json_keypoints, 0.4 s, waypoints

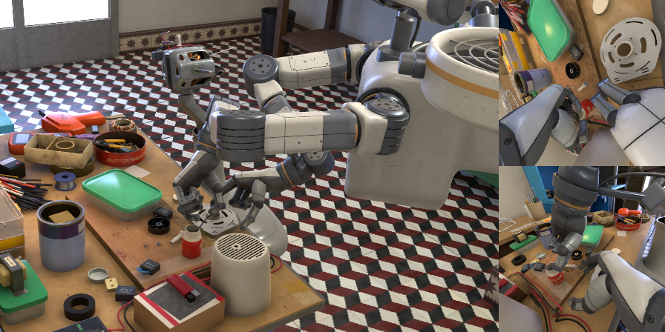R 326 136 80, 34 62 -71, 90 -44 4, 59, tips 15 10 124, 24 83 125, 6 83 125, -10 40 66, -21 39 59. L 369 180 90, -41 56 -72, -85 5 53, 11, tips 17 -28 106, 18 -66 108, 6 -43 74, -10 -40 66, -21 -39 59. Camera 151 1304 826, 11 -88 -47, -98 -17 9
{"right": {"points": [285.5, 62.0, 164.7, 290.8, 153.6, 77.9, 361.3, 118.8, 81.2], "thumb": [15.1, 9.8, 124.1], "index": [23.7, 83.4, 125.4], "middle": [5.9, 83.5, 125.1], "ring": [-10.2, 40.0, 66.0], "little": [-21.3, 39.5, 59.1]}, "left": {"points": [418.4, 112.1, 176.1, 355.7, 180.3, 98.2, 382.2, 178.8, 81.9], "thumb": [17.4, -28.3, 106.4], "index": [17.7, -65.5, 108.1], "middle": [6.5, -43.3, 74.3], "ring": [-9.8, -40.4, 65.8], "little": [-21.0, -39.4, 58.9]}}

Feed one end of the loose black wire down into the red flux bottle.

{"right": {"points": [277.0, 45.8, 188.2, 282.4, 137.3, 101.5, 352.8, 102.6, 104.8], "thumb": [15.2, 9.9, 124.2], "index": [23.8, 83.2, 125.4], "middle": [5.9, 83.3, 125.0], "ring": [-10.2, 39.9, 66.0], "little": [-21.1, 39.8, 58.6]}, "left": {"points": [425.1, 102.5, 208.8, 362.5, 170.7, 130.9, 389.0, 169.2, 114.6], "thumb": [17.4, -27.9, 106.7], "index": [17.4, -65.4, 107.6], "middle": [6.5, -43.3, 74.5], "little": [-21.5, -39.6, 58.5]}}
